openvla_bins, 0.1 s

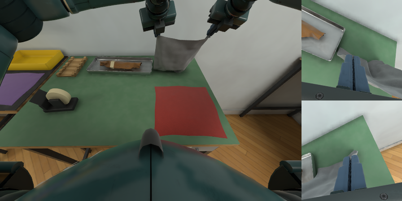R 259 -295 465, -4 -3 100, 98 22 4, 2. L 27 -282 453, 5 -6 100, 98 -20 -6, 1. Base. Head 0 50. Camera 1228, 0 -64 -77

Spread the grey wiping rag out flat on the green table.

127 124 122 132 128 128 0 127 124 122 131 128 127 2 128 128 128 128 128
